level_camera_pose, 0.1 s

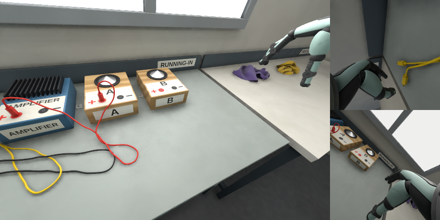R 272 99 258, 0 100 0, -28 0 96, 81, tips 13 -10 103, 18 89 104, 3 90 105. L -623 297 185, -55 71 -44, 63 0 -78, 18, tips 13 -18 104, 13 -61 105, 6 -36 62. Base. Head -17 25. Camera 359, 7 69 72, 100 -10 0
R568525315500600500472500596081t500500500i500500500m500500500 L344574296445571456563500422018t500500500i500500500m500500500 B500500500 E500500

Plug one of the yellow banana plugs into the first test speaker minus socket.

L344576296445571456562500422018t500499500i500501500
